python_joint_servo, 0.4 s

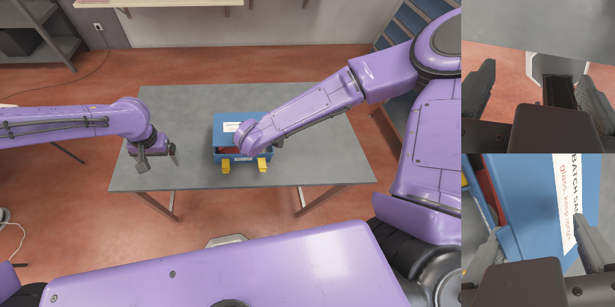R joints 125 27 42 128 -102 -68 46, 474 -126 137, 56 -8 -83, 82 -12 56, 78. L joints 127 42 47 121 -53 -75 78, 419 162 162, 0 0 -100, -14 -99 0, 94. Torso joints 836. Base. Head -10 60. Camera 116 -11 675, 49 -9 -87, -17 -98 0
right.servo_j([2.182, 0.464, 0.730, 2.233, -1.787, -1.190, 0.809])
right.gripper.move(0.078)
left.servo_j([2.218, 0.732, 0.814, 2.117, -0.919, -1.302, 1.354])
left.gripper.move(0.094)
torso.move(0.836)
base.move(0.000, 0.000, 0.000)
head.move(-0.174, 1.046)

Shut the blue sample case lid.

right.servo_j([2.084, 0.426, 0.702, 2.218, -1.900, -1.202, 0.911])
left.servo_j([2.218, 0.732, 0.815, 2.117, -0.918, -1.302, 1.354])
